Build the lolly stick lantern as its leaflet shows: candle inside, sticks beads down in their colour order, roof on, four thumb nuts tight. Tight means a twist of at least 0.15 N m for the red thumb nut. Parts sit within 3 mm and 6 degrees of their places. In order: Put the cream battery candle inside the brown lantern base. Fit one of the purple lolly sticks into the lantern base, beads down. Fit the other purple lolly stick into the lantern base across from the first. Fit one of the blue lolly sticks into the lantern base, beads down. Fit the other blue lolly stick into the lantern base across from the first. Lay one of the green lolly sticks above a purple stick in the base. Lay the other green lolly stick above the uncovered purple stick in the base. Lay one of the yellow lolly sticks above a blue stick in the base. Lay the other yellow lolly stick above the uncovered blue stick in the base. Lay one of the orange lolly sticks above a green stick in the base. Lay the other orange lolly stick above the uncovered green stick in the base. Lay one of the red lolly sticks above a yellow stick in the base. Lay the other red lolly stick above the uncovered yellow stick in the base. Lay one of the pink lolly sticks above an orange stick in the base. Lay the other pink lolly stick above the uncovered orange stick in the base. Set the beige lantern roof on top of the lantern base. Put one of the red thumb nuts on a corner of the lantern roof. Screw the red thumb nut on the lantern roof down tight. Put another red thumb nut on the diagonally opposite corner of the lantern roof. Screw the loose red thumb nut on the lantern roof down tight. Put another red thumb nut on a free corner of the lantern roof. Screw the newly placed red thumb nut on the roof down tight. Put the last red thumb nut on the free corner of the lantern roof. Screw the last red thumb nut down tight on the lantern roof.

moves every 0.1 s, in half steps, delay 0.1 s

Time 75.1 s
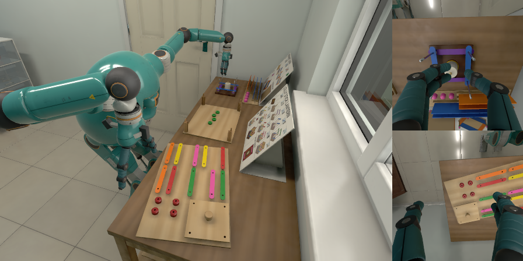C535 R463606358500600500531500595126t500425646i512574647m488574647e391568363 L556634627500600501540499592024t500521645i512480646m488481647e482571620

L492500391498518502500e502506500
L493500389500518500500
L492500391500520500500
L492500391498520502500
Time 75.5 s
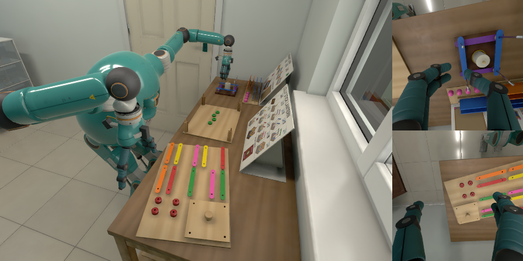C535 R463606358500600500531500595126t500425646i512574647m488574647e391568363 L555634606500600501551499586024t500521646i512480647m488480647e482572620

L492500391498518502500
L492500391498518500500
L492500391498518500500
L492500393500518502500
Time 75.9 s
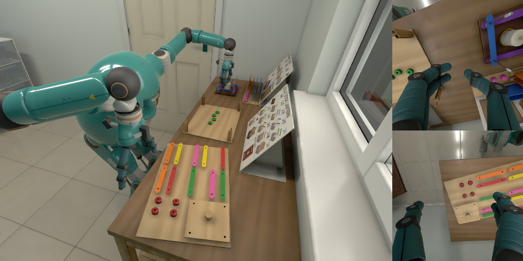C535 R463606358500600500531500595126t500425646i512574647m488574647e391568363 L553634579500600500564499577023t500521646i512480647m488480647e489571617

L492500393500520502500
L494500391498520500500e557492460
L494500391498518500500e560494454
L492498391500518500500e563498447
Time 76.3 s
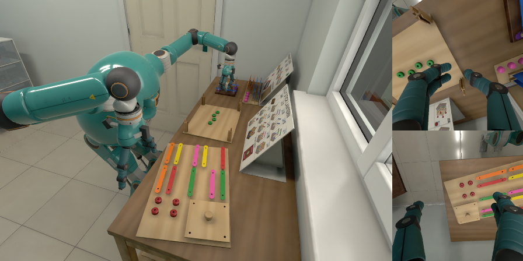C535 R463606358500600500531500595126t500425646i512574647m488574647e391568363 L551635555500600500575500567023t500521646i512480647m488480647e501571609

L490502392500520500500e562498441
L492500391498520500500e559496436
L492500391498518500500e559498428
L492500391500518500500e556498421
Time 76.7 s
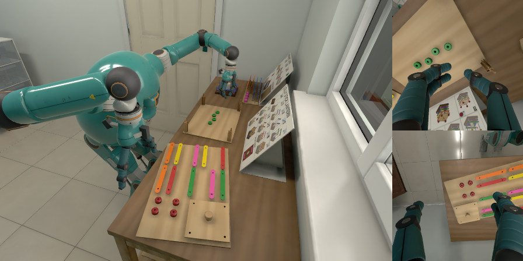C535 R463606358500600500531500595126t500425646i512574647m488574647e391568363 L550634533500600500583500556023t500521646i512480647m488480647e514570596

L494498391500520500500e550498418
L492500393500520500500e545500413
L492500393498518500500e540502408
L492500391498518500500e532500406
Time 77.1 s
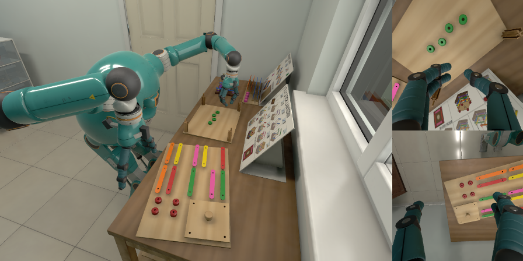C535 R463606358500600500531500595126t500425646i512574647m488574647e391568363 L548634506500600501591500542023t500521646i512480647m488480647e526570577

L492500391500518500500
L492500393500520500500
L492498393498520500500
L492500391498518500500
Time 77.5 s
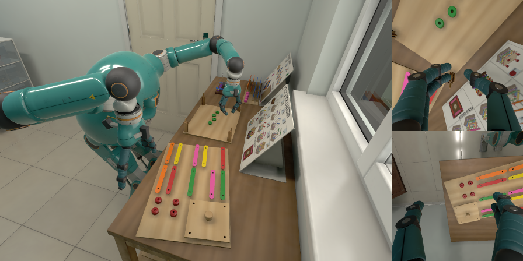C535 R463606358500600500531500595126t500425646i512574647m488574647e391568363 L546634482500600501596500529023t500521646i512480647m488480647e532571555

L492500391498518500500
L492502391498518498500
L492504391498518498500
L492506393500520500500
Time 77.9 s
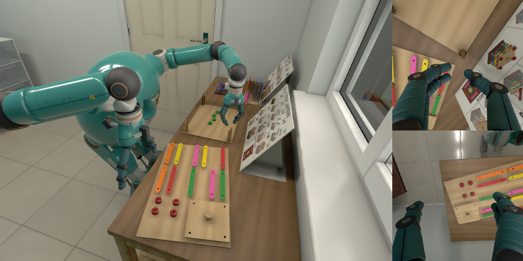C535 R463606358500600500531500595126t500425646i512574647m488574647e391568363 L545634458500600500599500515023t500521646i512480647m488480647e532573531

L492508393500520500500
L493508397498518498500
L495506420498514498500
L496504444498510498500
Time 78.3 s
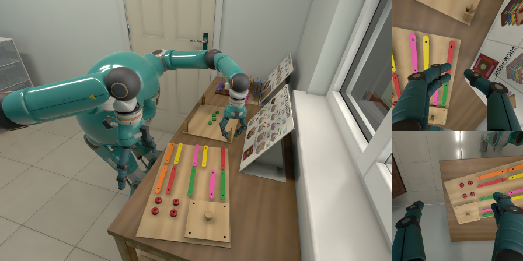C535 R463606358500600500531500595126t500425646i512574647m488574647e391568363 L543636434499600501600501500023t500521646i512480647m488480647e523577506

L499502471
hold
hold
hold
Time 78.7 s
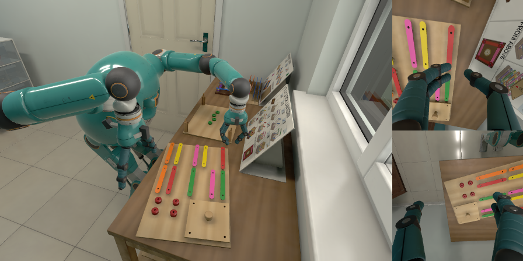C535 R463606358500600500531500595126t500425646i512574647m488574647e391568363 L542637427500600500600500496023t500521646i512480647m488480647e518579497

hold
hold
B500497498
B501491494
B501483489
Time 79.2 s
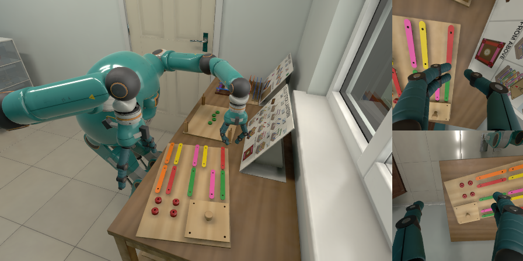C535 R463606358500600500531500595126t500425646i512574647m488574647e391568362 L542637426500600500600500496023t500521646i512480647m488480647e518579497

B501477484
B502474482
B502476484
B501482488
